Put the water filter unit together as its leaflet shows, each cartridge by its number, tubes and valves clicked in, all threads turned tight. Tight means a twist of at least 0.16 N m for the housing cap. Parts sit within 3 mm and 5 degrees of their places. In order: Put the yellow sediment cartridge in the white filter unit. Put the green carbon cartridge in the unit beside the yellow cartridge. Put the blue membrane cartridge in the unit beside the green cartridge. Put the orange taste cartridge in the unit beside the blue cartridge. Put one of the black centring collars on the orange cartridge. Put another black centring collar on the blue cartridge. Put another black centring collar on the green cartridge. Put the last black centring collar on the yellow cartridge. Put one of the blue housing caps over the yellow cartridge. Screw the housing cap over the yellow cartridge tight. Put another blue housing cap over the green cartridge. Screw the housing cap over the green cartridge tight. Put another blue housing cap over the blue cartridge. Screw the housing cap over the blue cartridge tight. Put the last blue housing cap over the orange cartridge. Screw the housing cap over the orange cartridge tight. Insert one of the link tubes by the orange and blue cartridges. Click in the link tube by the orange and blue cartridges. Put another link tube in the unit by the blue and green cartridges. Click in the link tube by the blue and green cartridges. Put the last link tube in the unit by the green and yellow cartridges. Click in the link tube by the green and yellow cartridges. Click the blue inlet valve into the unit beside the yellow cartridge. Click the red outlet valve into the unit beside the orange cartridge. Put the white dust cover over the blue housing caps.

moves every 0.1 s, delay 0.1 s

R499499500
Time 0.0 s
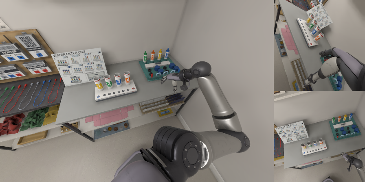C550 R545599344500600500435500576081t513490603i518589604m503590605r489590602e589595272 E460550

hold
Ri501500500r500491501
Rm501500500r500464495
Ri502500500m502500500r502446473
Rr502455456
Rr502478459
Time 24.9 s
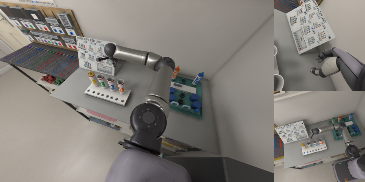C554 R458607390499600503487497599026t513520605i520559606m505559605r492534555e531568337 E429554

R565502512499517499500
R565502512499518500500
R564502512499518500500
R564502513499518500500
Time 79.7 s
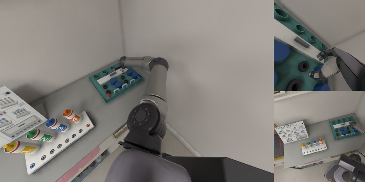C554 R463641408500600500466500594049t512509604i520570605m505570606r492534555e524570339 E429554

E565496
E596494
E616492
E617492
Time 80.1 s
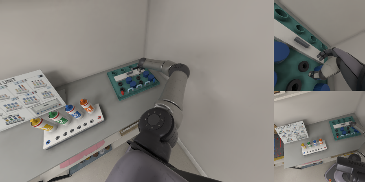C553 R513642411500600500494500600049t512509604i520570605m505570606r492534555e552571327 E445553

E599493
E565495
hold
hold
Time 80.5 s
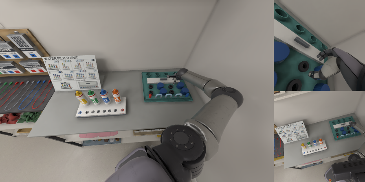C551 R581642390500600500533500594049t512509604i520570605m505570606r492534555e585571298 E468552

hold
hold
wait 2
R497510500
R495521501
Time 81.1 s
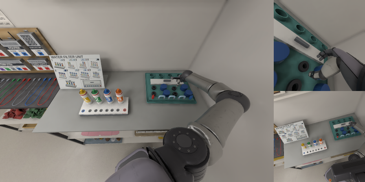C551 R586642388500600500535500594049t512509604i520570605m505570606r492534555e587571296 E469552

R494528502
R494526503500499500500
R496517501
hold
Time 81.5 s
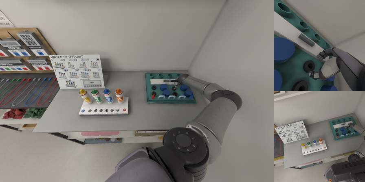C551 R584651389500600500535500594049t512509604i520570605m505570606r492534555e584574299 E469552

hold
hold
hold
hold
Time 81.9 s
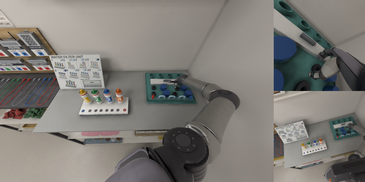C551 R584652389500600500535500594049t512509604i520570605m505570606r492534555e584575300 E469552

R502496499
R506493499
R514493498
R519496497
R518501497
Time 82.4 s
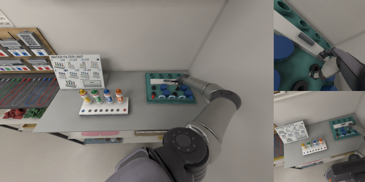C551 R586651389500600500534500594049t512509604i520570605m505570606r492534555e584574299 E469552

R513505498
R507504499
R502502499500500499500
hold
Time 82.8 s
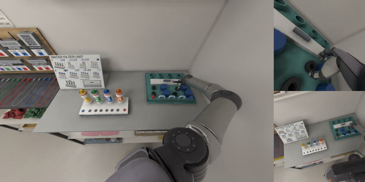C551 R591652388500600500535500594049t512509604i520570605m505570606r492534555e584574299 E469552

hold
hold
R499506500
R499513500499500501500
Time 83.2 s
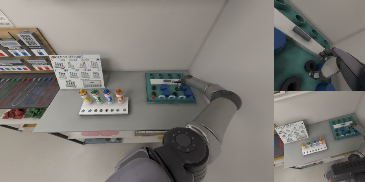C551 R591652388501600500535500594049t512509604i520570605m505570606r492534555e584574299 E469552

R499518500
R499517499
R499511499
hold
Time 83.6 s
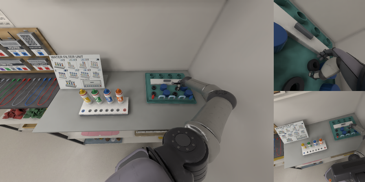C551 R591658388499600499535501594049t512509604i520570605m505570606r492534555e583577301 E469552

hold
Rt500505500i500495500m500496500
R499502499500500500500t500506500m500495500
Ri500495500m500495500
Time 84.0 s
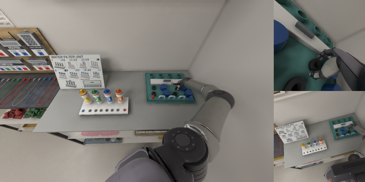C551 R592658389500600500535500594045t512511604i520568605m505569606r492534555e582577302 E469552

Rt500505500i500495500m500494499
Rt500504500i500495500m500494499
Rt500504500i500495500m500495500
Rt500499500i500495500m501500500
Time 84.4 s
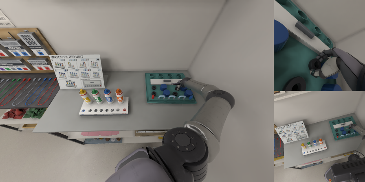C551 R592659389500600500535500594035t512515605i520562605m505563605r492534555e582577302 E469552

Rt501504500i499499500m500499500
Rt501509499i499498500m500497499r500500498
Rt501514497i499497499m500495498
Rt501512497r500500497
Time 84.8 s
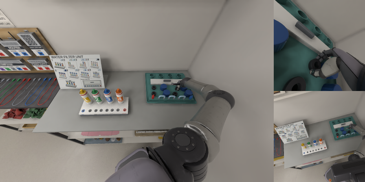C551 R592659389500600500535500594034t513516605i520562606m505563605r492534555e582577302 E469552

Rt501512498i500493499m500493499
Rm500492498r500500498
Rr500500498
Ri499494499m500493498r500500498
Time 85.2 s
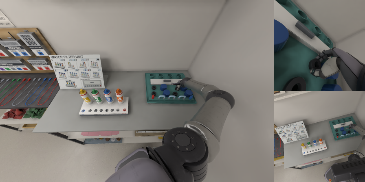C551 R591659389500600500534500594032t513516605i521561605m505562605r492534551e582577301 E469552

hold
Rt500512498i499495499r500500498
R499497498
R498490498
R493483497r500501498
R485478495t500509498i499497499m500495499
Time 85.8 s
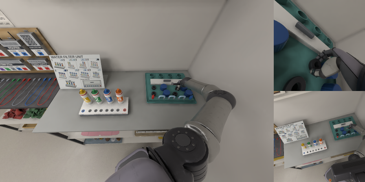C551 R591657388500600499535501594033t512516605i520561605m505562605r492534549e583577301 E469552

R472476491500498500500
R460474488500496500500r500501499
R450473485500494500500
R445473484500493500500t501510499i500495500
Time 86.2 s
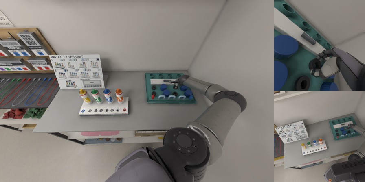C551 R581649385500600500532500595033t512516604i520561605m505562605r492536547e586573297 E469552

R442473483500492500500t501511498i500495499m500494498
R442473483500492500500t501512498i499494499m500493498
R442473482500491500500
R441473482500490500500i499495499
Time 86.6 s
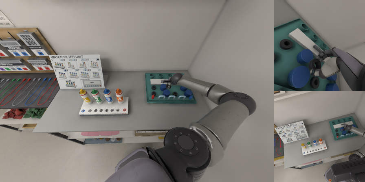C551 R562640379500600500523500597033t512516604i520561605m505562605r492536547e589570293 E469552

R441473482499490500500t501511498i499496499m500494498
R441473483499490500500t500509499m500495499
R441473483499489500500i500497500
R441474482500489500500
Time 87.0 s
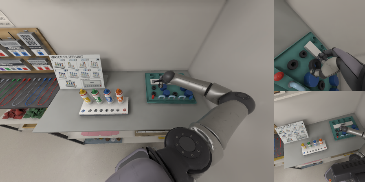C551 R542631373500600500512500599033t512516605i520561605m505562605r492536547e588570294 E469552

R441475482500489500500
R441475482500489501500
R441475482500489501500
R441475482500489500500
